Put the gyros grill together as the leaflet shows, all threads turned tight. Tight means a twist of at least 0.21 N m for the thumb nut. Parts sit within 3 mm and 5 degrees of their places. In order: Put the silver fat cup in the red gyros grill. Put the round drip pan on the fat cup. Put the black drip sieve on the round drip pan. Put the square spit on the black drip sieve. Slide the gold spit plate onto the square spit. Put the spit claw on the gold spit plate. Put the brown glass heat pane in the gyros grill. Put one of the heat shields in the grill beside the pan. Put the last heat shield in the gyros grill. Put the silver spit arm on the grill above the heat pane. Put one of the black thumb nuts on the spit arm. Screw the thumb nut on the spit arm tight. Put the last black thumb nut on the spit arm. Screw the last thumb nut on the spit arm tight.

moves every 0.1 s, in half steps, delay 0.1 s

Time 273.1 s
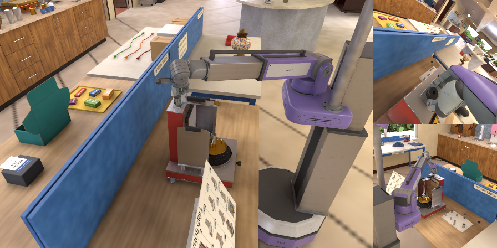C536 R491648507500600500496500600024t514527622i524567623m506566623r492529565l483531556e519601490

R501498501500412500500i500501500m500501500
R503498503500390500500t500497500i500503500m500503500
R503498503499386501500t500496500i500504500m500505500
R503496503499384501500i500503500m500503500
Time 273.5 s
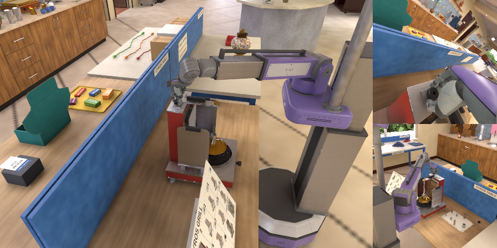C536 R491648507501600500450500586028t514526622i524569623m505568623r492528565l483531556e530602495

R503496503500384503500t501498500m500502500r500500503l499500504
R504498501500384503500t501500500r499502506l499500505
R503498503499386501500m501500500r499502507l499500510
R501498504497386500500r499502508l500501507
